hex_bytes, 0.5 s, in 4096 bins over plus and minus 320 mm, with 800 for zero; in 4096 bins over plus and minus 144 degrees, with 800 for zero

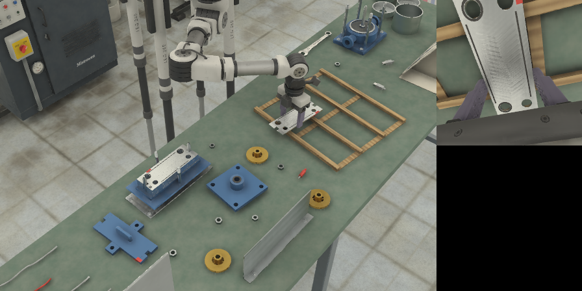R 228 1238 1368, 0 100 -1, 63 0 -77, 69. Base. Camera 1280, -2 71 71, 100 2 0

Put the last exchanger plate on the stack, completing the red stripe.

6477C769A8007FD96B76E800800800
